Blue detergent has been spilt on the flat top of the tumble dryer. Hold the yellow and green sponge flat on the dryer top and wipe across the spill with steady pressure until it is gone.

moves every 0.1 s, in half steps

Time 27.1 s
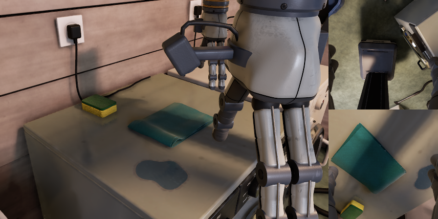C528 R533563423501600500513500401126t500425646i512574647m488574647e553508410 L520544304500600500488500599126t500575645i512426647m488426647e543492298

R502498499t500501500i500499500m500499500 L502498499
R492500502500504504500t500509500i500491500m500491500
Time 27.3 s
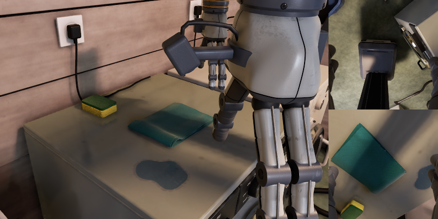C528 R533563423501600500513500401126t500425646i512573647m488573647e553508410 L520544304500600500488500599126t500575645i512426647m488426647e543492298

R475502508502510508500t500512500i500488500m500488500
R451508515505516516500t500511499i500489499m500489499
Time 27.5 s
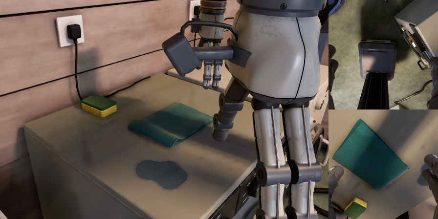C528 R530564424498600500509501400115t500433646i512565647m488565647e553508410 L520544304500600500488500599126t500575645i512426647m488426647e543492298

R431514520506522522500t500508499i500490499m500490499
R419518525507528528500t500506500i500489500m500489500
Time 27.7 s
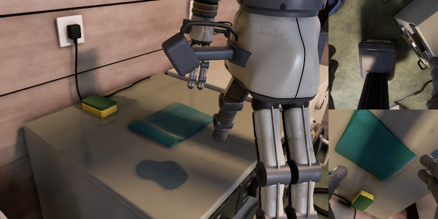C528 R521566427489599504500503400100t500440645i512557646m488557646e550509411 L520544304500600500488500599126t500575645i512426647m488426647e543492298

R415518525507530528500t500506500i500495500m500495500
R415516525508530530500t500506500i500495500m500495500
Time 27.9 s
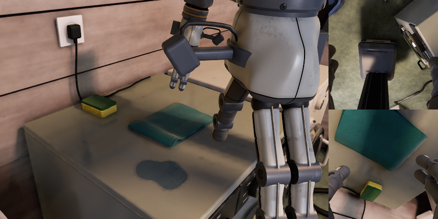C528 R512568429480598508489505401092t500444646i512553647m488553647e547512412 L520544304500600500488500599126t500575645i512426647m488426647e543492298

R413516526508530530500t500501500i500499500m500499500
R413518526508530530500t500505501i500490500m500490500
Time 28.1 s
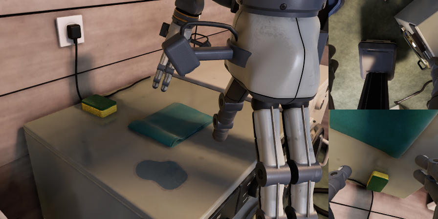C528 R505569431473596511480506402090t500445646i512552646m488552646e543515412 L520544304500600500488500599126t500575645i512426647m488426647e543492298

R413518526508530530500t500501500i500498500m500498500
R415520525510528529500t500506500i500495500m500495500
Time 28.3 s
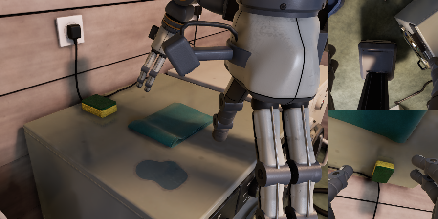C528 R494572435464591519467506406083t500447646i512548647m488548647e539518412 L520544304500600500488500599126t500575645i512426647m488426647e543492298

R415520525510528529500t500501499i500503500m500503500
R416524527508530530500
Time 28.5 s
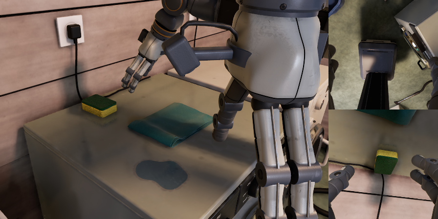C528 R487574437459588524460506409081t500449646i512547647m488547647e534522411 L520544304500600500488500599126t500575645i512426647m488426647e543492298

R416528527508530530500t500499500
R420534526506526526500
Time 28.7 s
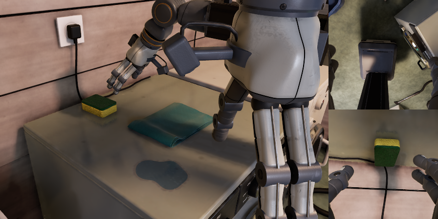C528 R476578441452582532448503415084t500448645i512550647m488550647e529527410 L520544304500600500488500599126t500575645i512426647m488426647e543492298

R427542529506522522500
R441542526505516516500
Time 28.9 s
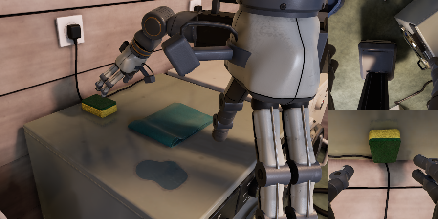C528 R468583444449578537441500419085t500448646i512550647m488550647e524533411 L520544304500600500488500599126t500575645i512426647m488426647e543492298

R460536519
R481522511
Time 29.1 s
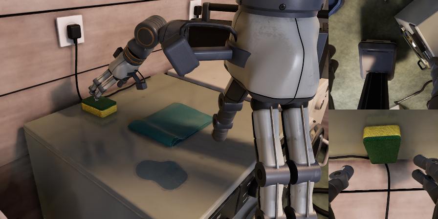C528 R464586446449577538440500420085t500448646i512550647m488550647e519537412 L520544304500600500488500599126t500575645i512426647m488426647e543492298

hold
hold
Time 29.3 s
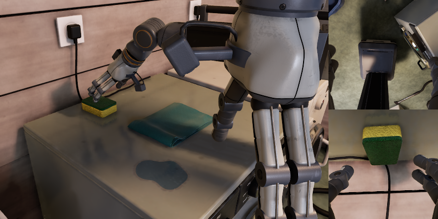C528 R464587446449577538440500420085t500448646i512550647m488550647e518539412 L520544304500600500488500599126t500575645i512426647m488426647e543492298

hold
R502496499
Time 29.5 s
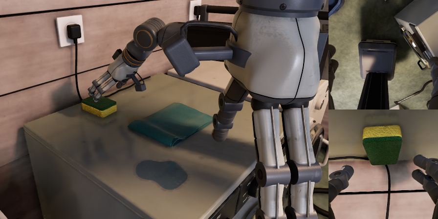C528 R464587446449577538440500420085t500448646i512550647m488550647e519539412 L520544304500600500488500599126t500575645i512426647m488426647e543492298

hold
hold
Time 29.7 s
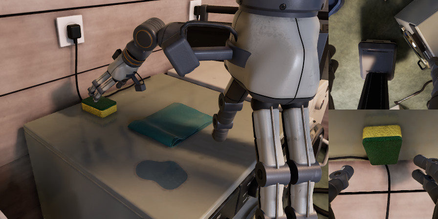C528 R464587446449577538440500420085t500448646i512550647m488550647e519539412 L520544304500600500488500599126t500575645i512426647m488426647e543492298

R503494498
R503492498
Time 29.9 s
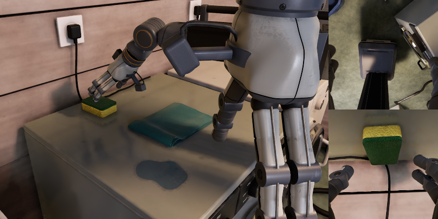C528 R464587446449577538440500420085t500448646i512550647m488550647e519539412 L520544304500600500488500599126t500575645i512426647m488426647e543492298

hold
hold
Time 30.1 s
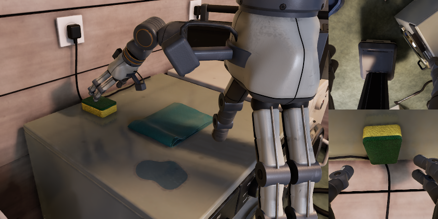C528 R464586446449577538440500420085t500448646i512550647m488550647e519538412 L520544304500600500488500599126t500575645i512426647m488426647e543492298

hold
R494512506t500504500i500498500m500498500
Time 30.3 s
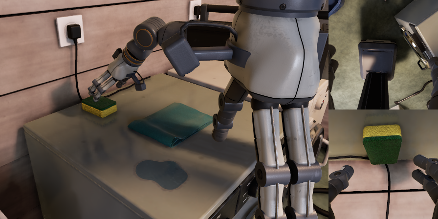C528 R464587446449577538440500420084t500448646i512550647m488550647e519538412 L520544304500600500488500599126t500575645i512426647m488426647e543492298

R484530512t500509500i500495500m500495500
R476544519t500504500i500498500m500498500
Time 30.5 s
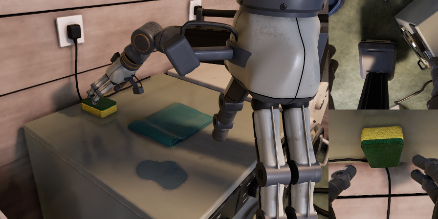C528 R463590447449577538440500420079t500452646i512548647m488548647e517541413 L520544304500600500488500599126t500575645i512426647m488426647e543492298

R474546520t500498500
R480540517t500496500i500501500m500501500
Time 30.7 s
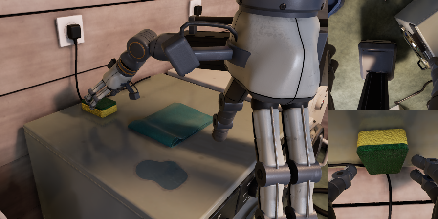C528 R459596450449577538440500420078t500452646i512547647m488547647e514545416 L520544304500600500488500599126t500575645i512426647m488426647e543492298

R486528511i500501500m500501500
R494512506
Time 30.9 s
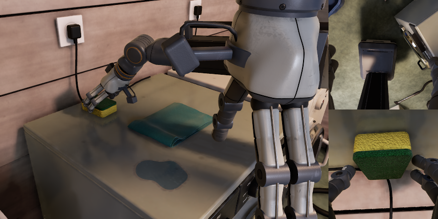C528 R458599451449577538440500420080t500451646i512548647m488548647e512548417 L520544304500600500488500599126t500575645i512426647m488426647e543492298

R498502501
hold
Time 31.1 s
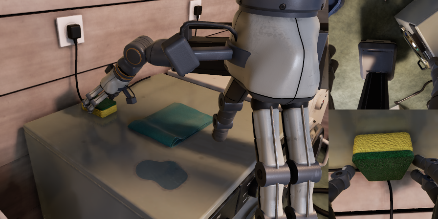C528 R458599451449577538440500420080t500451646i512548647m488548647e512549417 L520544304500600500488500599126t500575645i512426647m488426647e543492298

Rt500505500i500496500m500496500
Rt500512500i500488500m500488500
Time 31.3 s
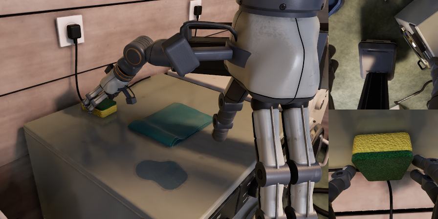C528 R458599451449577538440500420078t500452646i512547647m488547647e512549417 L520544304500600500488500599126t500575645i512426647m488426647e543492298

Ri500488500m500488500
Rt500508500i500495500m500495500
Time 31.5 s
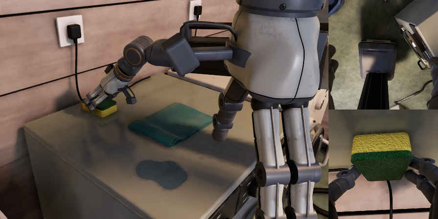C528 R458599451449577538440500420060t500461646i512538647m488538647e512549417 L520544304500600500488500599126t500575645i512426647m488426647e543492298

Ri500496500m500496500
Rt500505499i500495499m500496499
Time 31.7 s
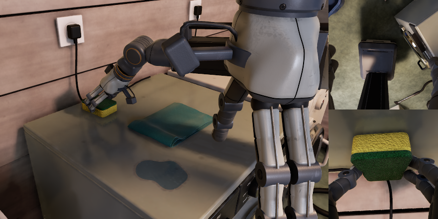C528 R458599451449577538440500420058t500462646i512538647m488537647e512549417 L520544304500600500488500599126t500575645i512426647m488426647e543492298

Rt500511498i500490499m500490499
Rt500517496i500486498m500487498
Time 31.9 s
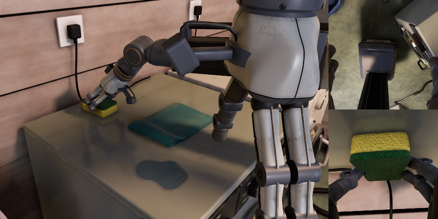C528 R457599451449577538440500420050t500467645i512534646m488532646e512549417 L520544304500600500488500599126t500575645i512426647m488426647e543492298

Rt500515497i500487498m500488498
Rt500509499i500490499m500493499
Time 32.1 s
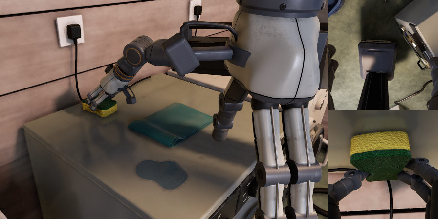C528 R457599451449577538440500420039t500473644i512530646m488527645e512549417 L520544304500600500488500599126t500575645i512426647m488426647e543492298

Rt500505500i500493500m500496500
Rt500502500i500495500
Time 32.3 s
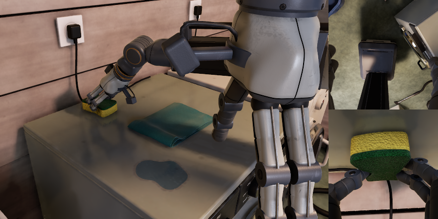C528 R457599451449577538440500420039t500472645i512530646m488527646e512549417 L520544304500600500488500599126t500575645i512426647m488426647e543492298

Rt500502500m500498501
Rt500502500i500496499m500499500
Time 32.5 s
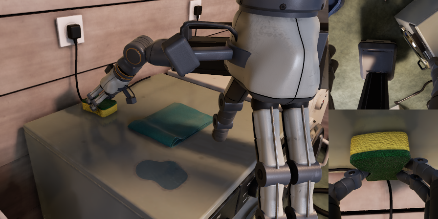C528 R458599451449577538440500420040t500471645i512530647m488527646e512549417 L520544304500600500488500599126t500575645i512426647m488426647e543492298

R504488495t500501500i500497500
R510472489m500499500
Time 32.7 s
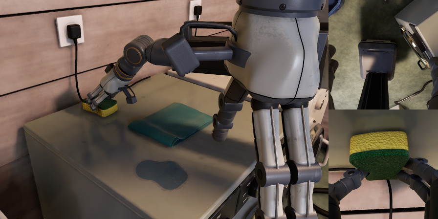C528 R458598451449577538440500420042t500469645i512530647m488527646e512549417 L520544304500600500488500599126t500575645i512426647m488426647e543492298

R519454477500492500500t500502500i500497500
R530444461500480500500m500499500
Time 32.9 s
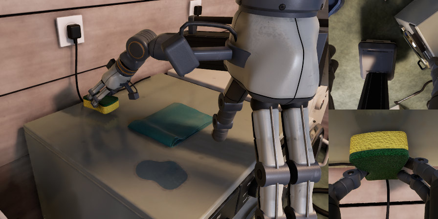C528 R460593448447577536443500418044t500468646i512531647m488528647e514545416 L520544304500600500488500599126t500575645i512426647m488426647e543492298

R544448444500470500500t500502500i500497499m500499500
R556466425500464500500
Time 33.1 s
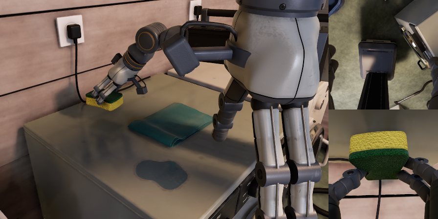C528 R464589442444577530452500412045t500468646i512531647m488528647e520541413 L520544304500600500488500599126t500575645i512426647m488426647e543492298

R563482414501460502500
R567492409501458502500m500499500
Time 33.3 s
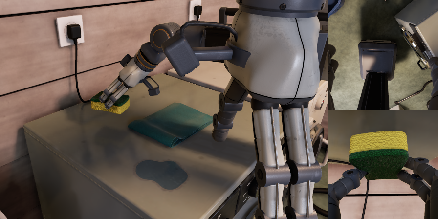C528 R471588433439576522465500406045t500468646i512531647m488528647e528539409 L520544304500600500488500599126t500575645i512426647m488426647e543492298

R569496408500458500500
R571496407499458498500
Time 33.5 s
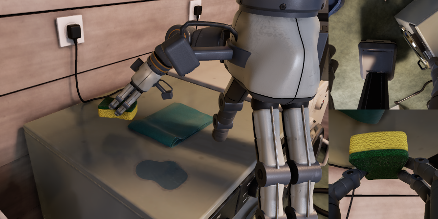C528 R478588423437577513479500402045t500468646i512531647m488529647e537539405 L520544304500600500488500599126t500575645i512426647m488426647e543492298

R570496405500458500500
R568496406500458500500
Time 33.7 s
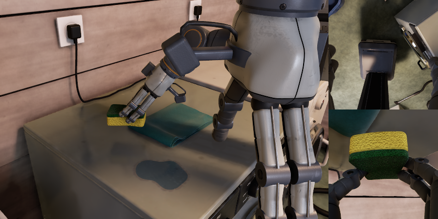C528 R485587414436576504494500400045t500468646i512531647m488529647e545539401 L520544304500600500488500599126t500575645i512426647m488426647e543492298

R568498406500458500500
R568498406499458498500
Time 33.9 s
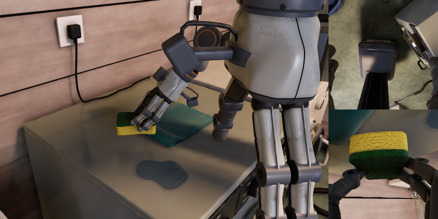C528 R491587404436576495508500400045t500468646i512531647m488529647e552539397 L520544304500600500488500599126t500575645i512426647m488426647e543492298

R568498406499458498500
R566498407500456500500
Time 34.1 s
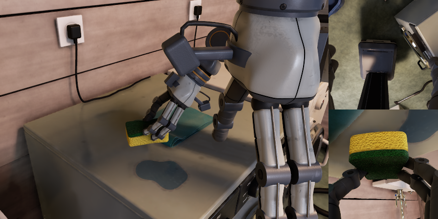C528 R498588394438577486523500403045t500468646i512531647m488529647e558539393 L520544304500600500488500599126t500575645i512426647m488426647e543492298

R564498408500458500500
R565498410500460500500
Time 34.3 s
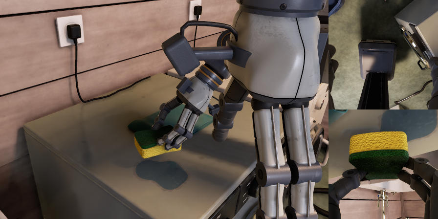C528 R503588387439577479534501406045t500468646i512531647m488529647e563539389 L520544304500600500488500599126t500575645i512426647m488426647e543492298

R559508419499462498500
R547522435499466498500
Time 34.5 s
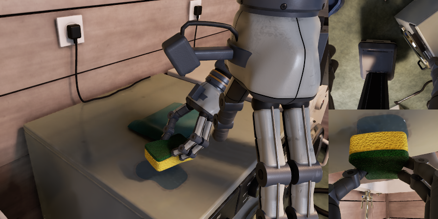C528 R510588379443577471546501411045t500468646i512531647m488529647e568539386 L520544304500600500488500599126t500575645i512426647m488426647e543492298

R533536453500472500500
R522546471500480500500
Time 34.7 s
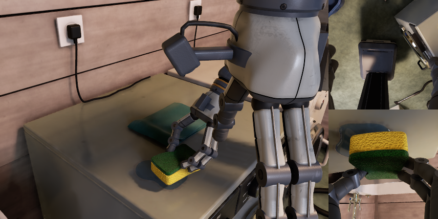C528 R513592373446577465555500416045t500468646i512531647m488529647e569542384 L520544304500600500488500599126t500575645i512426647m488426647e543492298

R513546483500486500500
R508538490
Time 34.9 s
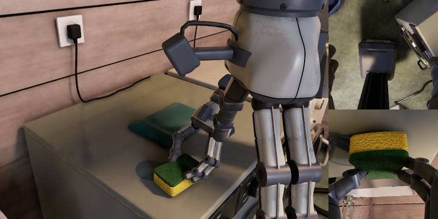C528 R515598371448577462560500420045t500468646i512531647m488529647e569546384 L520544304500600500488500599126t500575645i512426647m488426647e543492298

R504522495
R503510498
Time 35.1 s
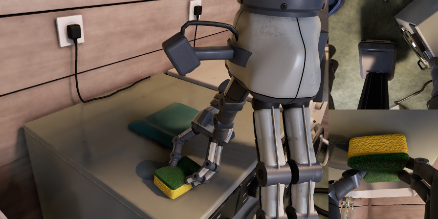C528 R515600371448577462560501420045t500467646i512531647m488529647e569548384 L520544304500600500488500599126t500575645i512426647m488426647e543492298

hold
hold
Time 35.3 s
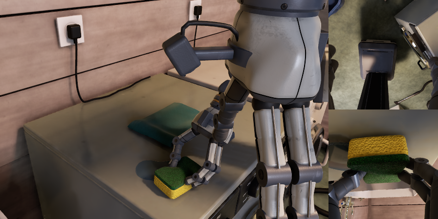C528 R515600371448577462560501420046t500467646i512531647m488529647e570548384 L520544304500600500488500599126t500575645i512426647m488426647e543492298

R502500499
hold
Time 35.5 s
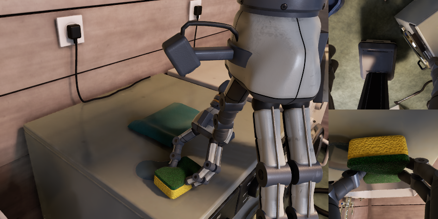C528 R515600371448577462560500420046t500467646i512531647m488529647e570548384 L520544304500600500488500599126t500575645i512426647m488426647e543492298

R500500500
R492500507
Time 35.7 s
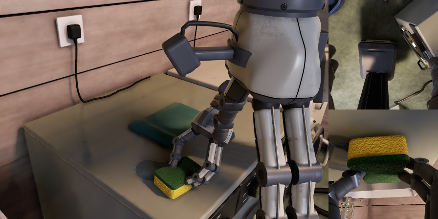C528 R515600371448577462560500420046t500467646i512531647m488529647e569548384 L520544304500600500488500599126t500575645i512426647m488426647e543492298

R485500514
R480500521
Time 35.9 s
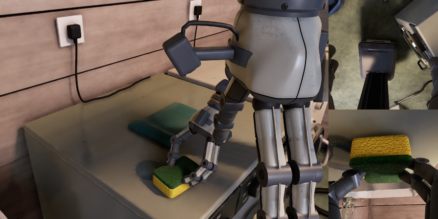C528 R514600372448577462560500420046t500467646i512531647m488530647e568549385 L520544304500600500488500599126t500575645i512426647m488426647e543492298

R478500522
R477498523
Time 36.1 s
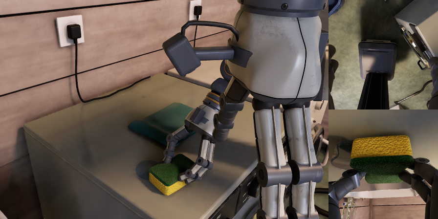C528 R512600374449577461560500420046t500468646i512532647m488530647e566549387 L520544304500600500488500599126t500575645i512426647m488426647e543492298

R477498523
R477500523
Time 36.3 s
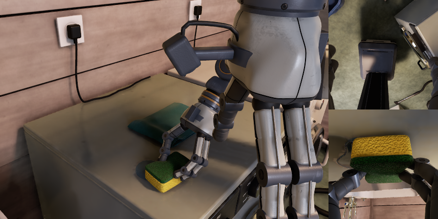C528 R509600376449577461560500420046t500468646i512532647m488530647e563549389 L520544304500600500488500599126t500575645i512426647m488426647e543492298

R478500522
R477498523
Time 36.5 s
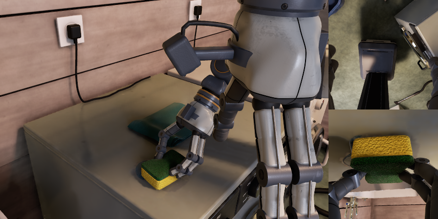C528 R507600378449577461560500420046t500468646i512532647m488530647e561549391 L520544304500600500488500599126t500575645i512426647m488426647e543492298

R477498523
R477500523
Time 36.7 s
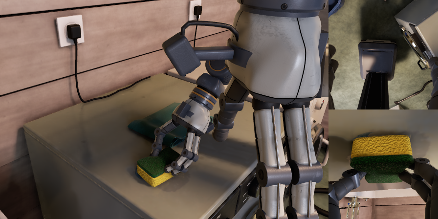C528 R504600381449577461560500420046t500468646i512532647m488530647e559549393 L520544304500600500488500599126t500575645i512426647m488426647e543492298

R478500522
R478500522
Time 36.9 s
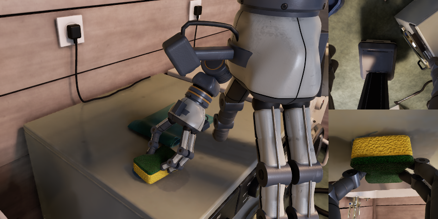C528 R502600383449577461560500420046t500468646i512532647m488530647e557549395 L520544304500600500488500599126t500575645i512426647m488426647e543492298

R478500522
R477500523
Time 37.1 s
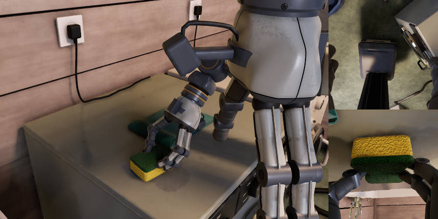C528 R500600385449577461560500420046t500468646i512532647m488530647e554549397 L520544304500600500488500599126t500575645i512426647m488426647e543492298

R478500522
R482498520
